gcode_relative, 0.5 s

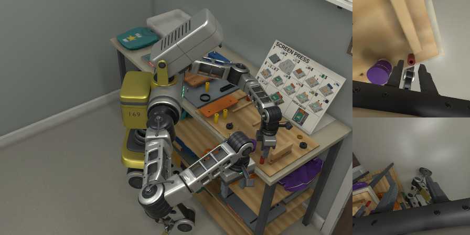R 299 -389 1056, 0 0 -100, -83 -56 0, 60. L 460 -46 879, 0 0 -100, 6 -100 0, 32. Base. Camera 176 -1167 2051, -6 75 -66, 100 7 -1

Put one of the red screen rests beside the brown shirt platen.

T2 G91 G1 X-1.3 Y0.6 Z-37.1 A0.0 B0.0 C-0.5 S32.2
